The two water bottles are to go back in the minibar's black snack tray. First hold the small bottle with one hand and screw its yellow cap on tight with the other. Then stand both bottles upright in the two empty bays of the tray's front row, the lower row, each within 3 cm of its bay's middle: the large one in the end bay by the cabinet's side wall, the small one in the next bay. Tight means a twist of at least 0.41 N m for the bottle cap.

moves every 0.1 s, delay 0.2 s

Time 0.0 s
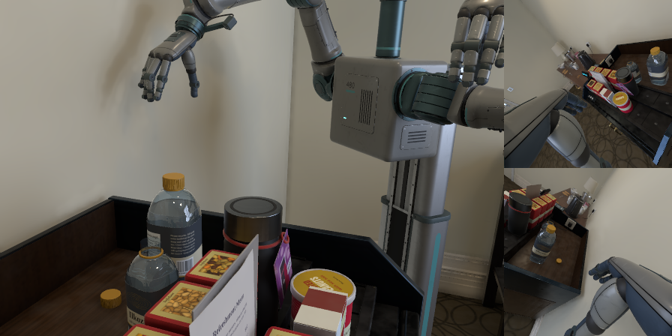C516 R460528488499600500440499420093t515490622i521603619m504605623r487605619l472601598e535467568 L575509404500600500561501580093t515510622i521397619m504395623r487394619l472398598e644528436

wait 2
Li501500500r500508502l500502501
Li502500500m501500500r500536501l501519507
Lm502500500r501558485l504543503
Li502500500r503562465l508561482
Lr504540461l509550468
Lr503518471l507528470
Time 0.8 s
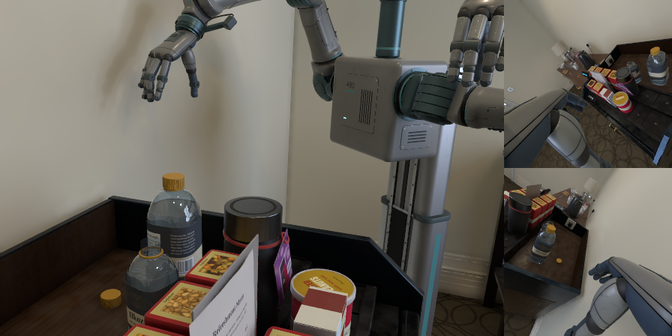C516 R460528488499600500440499420093t515490622i521603619m504605623r487605619l472601598e535467568 L575509404499600500560501580093t515510622i523397619m506395623r488451608l475440603e644528436

Lr501503489l503507486
Lt500499500i500501500m500501500r500502494l502502494
R503504499499502498500 L495501499500501500500t500488500i500510503m500512500l501501497
R506511497497504496500 L488503497500502500500r500501497
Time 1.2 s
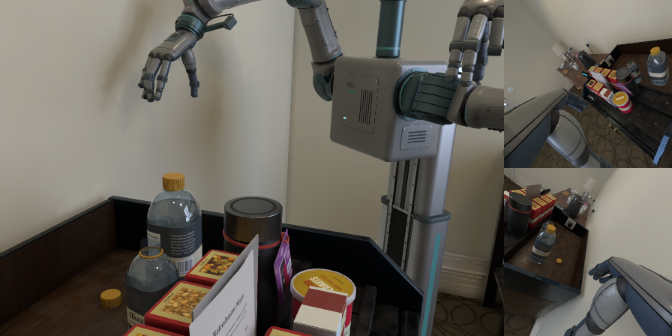C516 R460528488499600500440499420093t515490622i521603619m504605623r487605619l472601598e535467568 L575509404499600500560501580093t515510622i524397619m506395623r491468581l481467574e644528436

R512521495494508493500 L476505495500504500500t500489500m500512500
R517531493491512490500 L465508493500506500500t500488500i500510502m500511500
R523540491487515487500 L455510491500507500500t500489500i500512501m500512500
R527545490484518486500 L448512489500508500500t500490500i500512501m500511500
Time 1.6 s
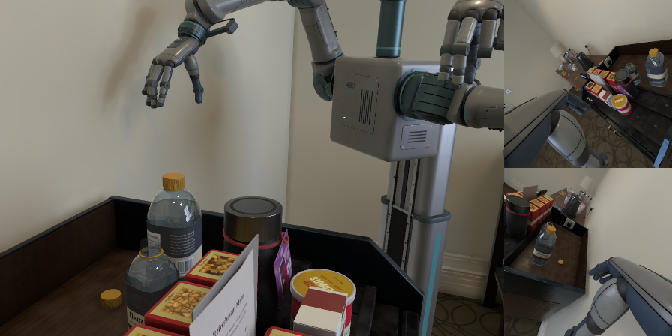C516 R464534487507600493433499426093t515490622i521603619m504605623r487605619l472602598e536467568 L568510402499600500564500577076t515498622i524406622m506408623r491469579l481468571e639527433

R530549490482520486500 L443513488500509500500t500493500i500504500m500505500
R529549490481519487500 L443512488500509500500t500495500i500503500m500504500
R528547492480519489500 L444513489499509501500i500503500
R526544496480519490500 L442515489499509501500t500501500
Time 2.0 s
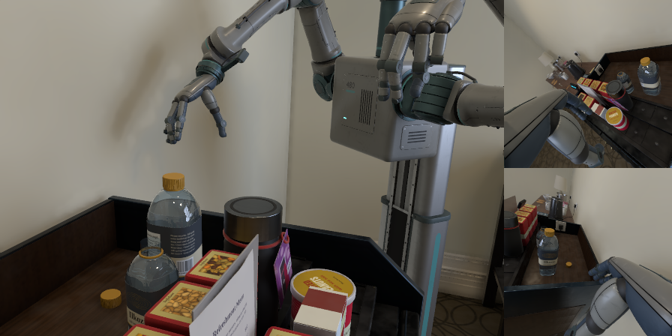C516 R477554481521592466416499446093t515490622i521603619m504605623r487605619l472602598e531468571 L545515398500600501573499568053t515486622i524418623m506419623r491469579l481468571e625523428

R520535502479519492500 L444517489499508501500t500500499e460498493
R516528506478520493500 L444519490500507500500t500497499m500503499r500500498l501500499
R512522509477520495500 L445523490500506500500t500501500i500498500m501500500r500500499
R508516512477520497500 L447523490499505501500t500495500i499501500m500503500r500500498l501500499
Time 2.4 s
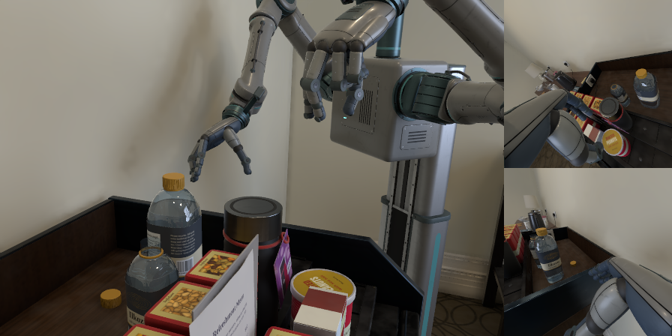C516 R487570479518573434404499472093t515490622i521603619m504605623r487605619l472602598e508483583 L521522393501600500581499559049t515485622i524421623m506421623r491469579l481468571e608522425

R505509517477520498500 L449526491499505501500t500502500i500498500m500499500r500500501l501499500
R501504521477519500500 L449528492499504501500t500496500i500501500m500502500r500500499
R496499526476519502500 L449530492500503501500t500502500m500498500r500500501e458506510
R493494528476519503500e496514486 L450532492e456507513
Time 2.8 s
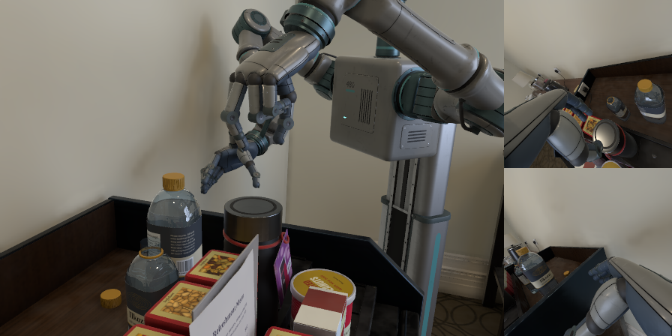C516 R490575485498546411400500502093t515490622i521603619m504605623r487605619l472602598e498498584 L498532389501600500586499552046t515483622i524420623m506423623r491469578l482468570e590522426

R490489530478519504500 L454533493499501501500e458506515
R488486528482517506500 L462529495r500500499e463503515
R489487524486513506500 L471524496r500500499e470504516
R490489517490509504500 L479516497
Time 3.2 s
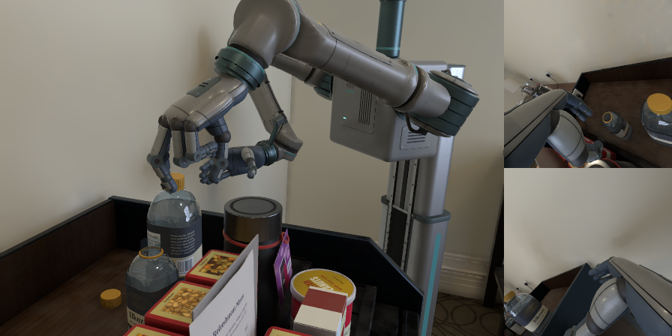C516 R486571497471514405404501529093t515490622i521603619m504605623r487605619l472602598e497502579 L478545386501600501587499549048t515484622i524421623m506421623r491469579l482467570e572524433

R493493510493506503500 L488510498
R497497504
hold
hold
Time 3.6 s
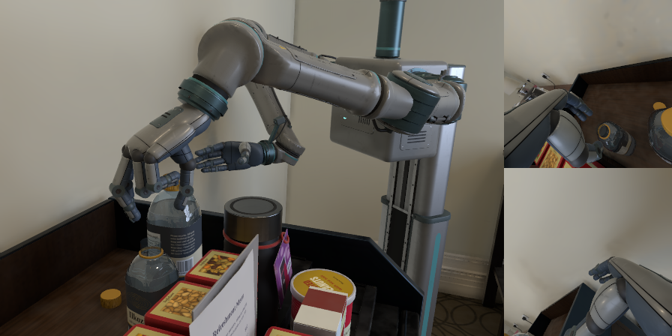C516 R482567504460500408408500540093t515490622i521603619m504605623r487605619l472602598e498501577 L470552385500600500587500549048t515484622i524421623m506421623r491468578l482467570e565524437

L500500500
hold
hold
L499503500
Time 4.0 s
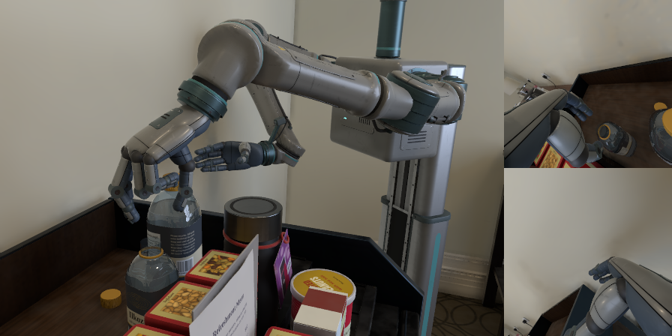C516 R482566504460500408408500540093t515490622i521603619m504605623r487605619l472602598e498501577 L470552385500600500587500550048t515484622i524421623m506421623r491468578l482467570e565524437

L498507499
L496513499
L495520499
L496522499
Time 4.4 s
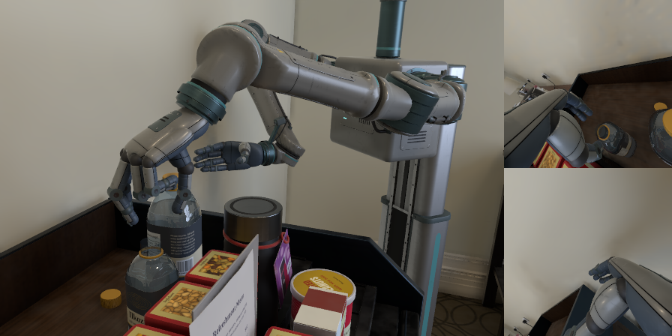C516 R482566504460500408408500540093t515490622i521603619m504605623r487605619l472602598e498501577 L469555385500600500587500550048t515484622i524421623m506421623r491468578l482467570e564525438

L498521499
L499516500
L500512500
L500507500
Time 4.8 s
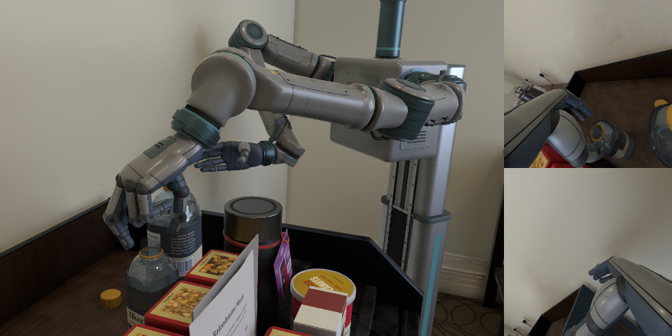C516 R482566503460500408408500540093t515490622i521603619m504605623r487605619l472602598e498501577 L468563385500600500587500550048t515484622i524421623m506421623r491468578l482467570e564528437

L500504500
hold
hold
Lt500499500i500498500m500501500
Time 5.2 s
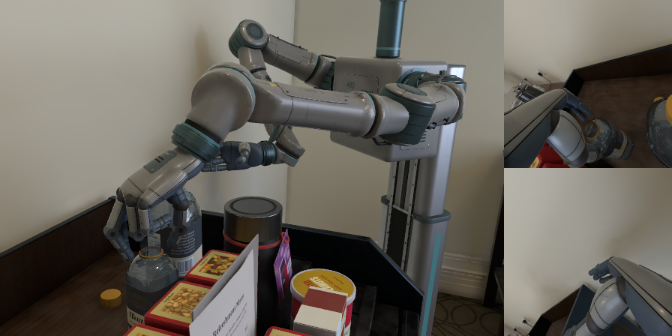C516 R482566504460500408408500540093t515490622i521603619m504605623r487605619l472602598e498501577 L468565385500600500587500550048t515484622i524421623m506421623r491468578l482467570e564529437

Lt500496500i500502500m500505500
hold
Li500502500m500505500
Lt500497500i500505500m500505500
Lt500497500i500507500m500505500
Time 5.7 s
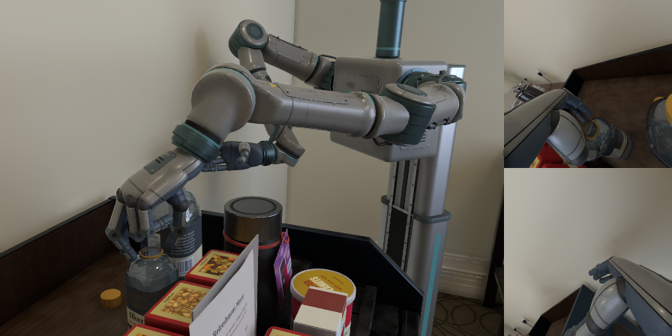C516 R482566504460500408408500540093t515490622i521603619m504605623r487605619l472602598e498501577 L468565385500600500587500550041t515481622i524422623m506426623r491468578l482467570e564529437

Lt500497500i500508500m500505500
Lt500496500i500508500m500505500
Lt500496500i500508500m500505500
Lt500496500i500508499m500505500
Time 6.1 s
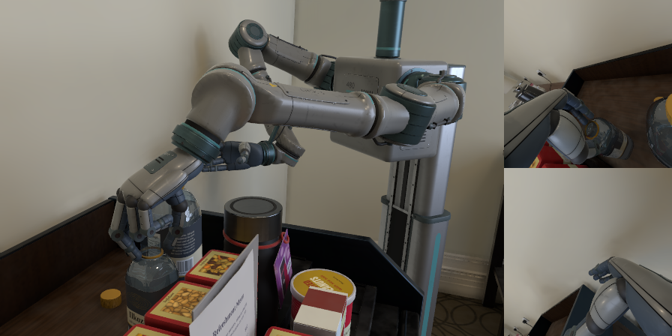C516 R482566504460500408408500540093t515490622i521603619m504605623r487605619l472602598e498501577 L468565384500600500587500550031t515477622i524431623m506432623r491468578l482467570e564529437

Lt500496500i500507499m500501500
Lt500496500i500506499
Lt499495500i500499500m500499500
Lt500493498i499502499m500506498
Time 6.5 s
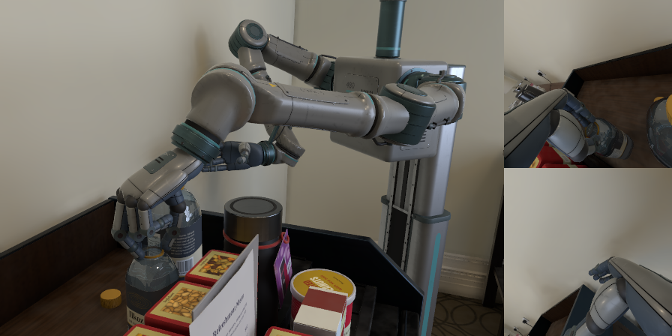C516 R482566504460500408408500540093t515490622i521603619m504605623r487605619l472602598e498501577 L468565384500600500587500550022t515473622i524438623m506434623r491468578l482467570e564529437

Lt502483494i498508498m500512496r500501496l501501497
Lt503474489i497516496m499518493l501501496
Lt502482493i498511497m499513495r500501496l502501496
Lr500501496l502501496
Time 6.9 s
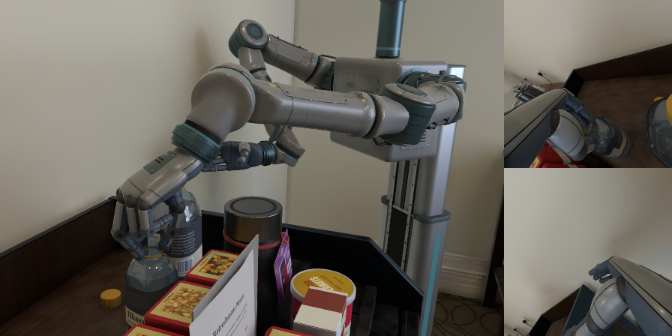C516 R482566504460500408408500540093t515490622i521603619m504605623r487605619l472602598e498501577 L468565385500600500587500550018t516471622i523439623m506436623r492469575l482468567e564529437

Li499508498m500511496r500501496l501500496
Lt502480493r500501496l501501496
Lr500501496l501501496
Lt502479492m500511495r500501496l501500496
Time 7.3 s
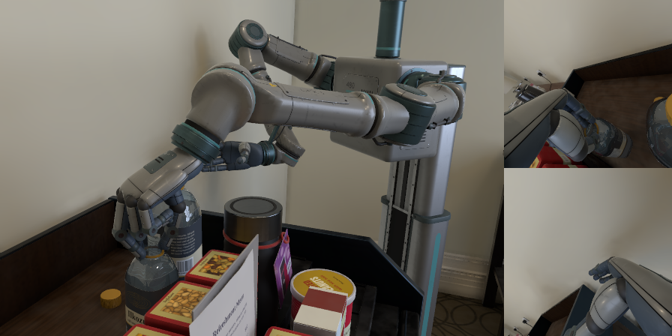C516 R482566504460500408408500540093t515490622i521603619m504605623r487605619l472602598e498501577 L468565385500600500587500550018t516472622i523440622m505437623r492470572l483469563e564529437

L501497500i498509498r500501496l500500497
L502491501t502478492m500512495r500501496
L503483502t502477491r500500496l500500498
L504474504t502474490i498511497m500513494r500500496
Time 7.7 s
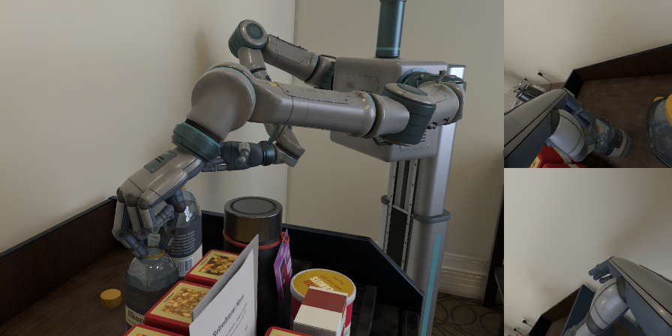C516 R482567503460500408408500540093t515490622i521603619m504605623r487605619l472602598e498501577 L468565384500600500587500550018t516472622i523440622m506437623r492471568l483470558e565529437

L506466506t503472488i498512496m500515493e503489497
L507458506r500500497e503489500
L509452506
L509449506t502473488
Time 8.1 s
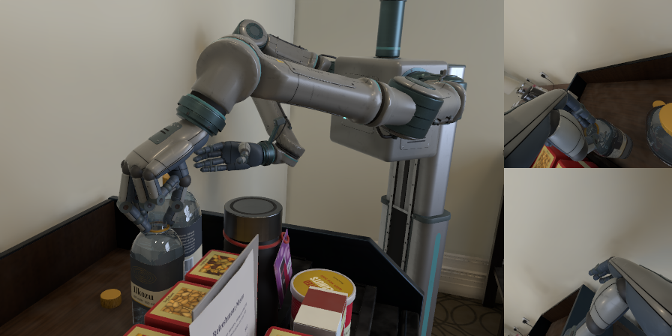C516 R482567503460500408408500540093t515490622i521603619m504605623r487605619l472602598e498501576 L471549386500600500587500550018t516471622i523439622m507437623r492472565l483469556e567525436

L510448507
L510448508
L511449509
L511449511
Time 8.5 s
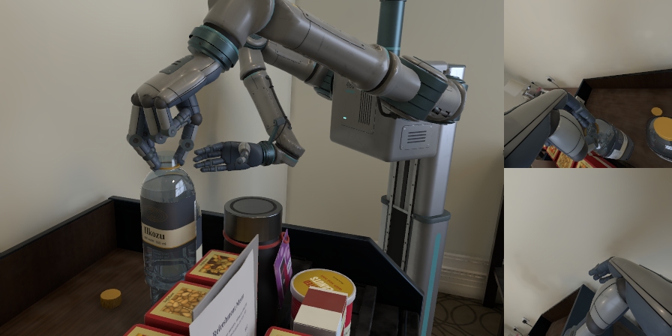C516 R482566503460500408408500540093t515490622i521603619m504605623r487605619l472602598e498501577 L475528389500600500587500550018t515471622i523439622m507436623r492472565l483469556e567515437

L514453517500499500500e503484503
L517459525500498500500
L521468533500497499500
L523479539500497499500
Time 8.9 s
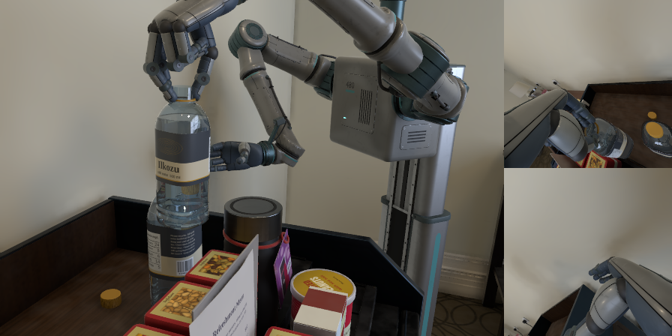C516 R482567503460500408408500540093t515490622i521603619m504605623r487605619l472602598e498501576 L481510397500600500586500551018t515471621i523439622m507436623r492472565l483469556e569508438

L521489545501497500500
L516499547501497500500e520507490
L510507549501497499500e514507493
L504513549501497499500e508504496
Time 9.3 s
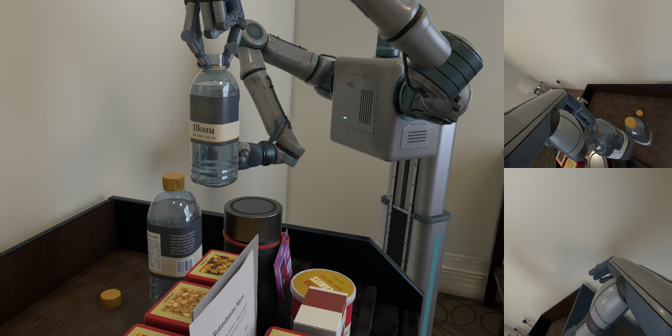C516 R482567503460500408408500540093t515490622i521603619m504605623r487605619l472602598e498501577 L489506416499600499583501555018t515471621i523439622m507436623r492472565l483469556e580510432

L500519549e505504497
L497522547501498499500e501504499
L494524545e496502501
L491525544500499499500e491502503
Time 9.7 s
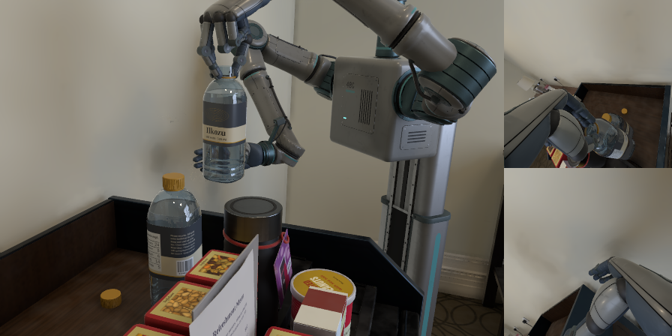C516 R482566503460500408408500540093t515490622i521603619m504605623r487605619l472602598e498501577 L489513434500600500581500558018t515471621i523439622m507436623r492472565l483469556e582511431

L490525544500499500500e488502504
L490525543500498500500e487502505
L491524542e485502506
L491525543501499500500
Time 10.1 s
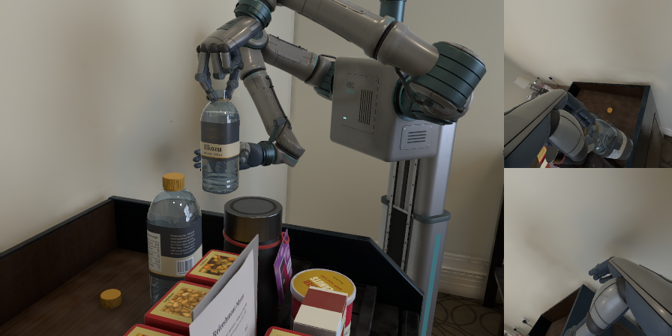C516 R482567503460500408408500540093t515490622i521603619m504605623r487605619l472602598e498501577 L485526455500600500580500560018t515471621i523439622m507436623r492472565l483469556e578512432

L491525542501499500500
L491525542500499500500
L491524541500499500500e478501513
L491523540500498500500e477503514
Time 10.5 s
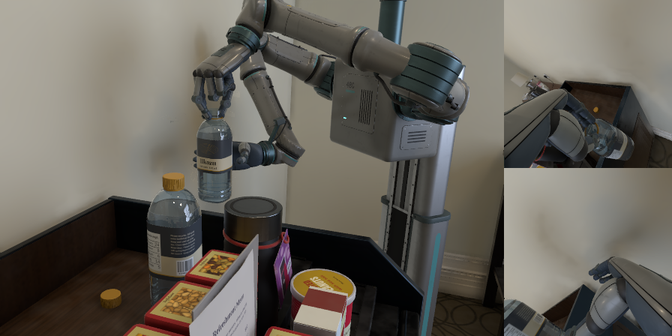C516 R482567503460500408408500540093t515490622i521603619m504605623r487605619l472602598e498501577 L481537471500600500579500561018t515471621i523439622m507436623r492472565l483469556e570512436

L493520535e479503514
L494516528
L496512522
L497508516
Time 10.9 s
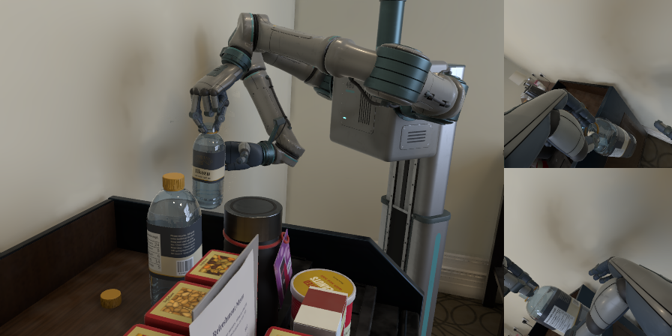C516 R482567504460500408408500540093t515490622i521603619m504605623r487605619l472602598e498501576 L478546486501600500578500562018t515471621i523439622m507436623r492472565l483469556e561513442

L499504509
hold
L500498501
hold
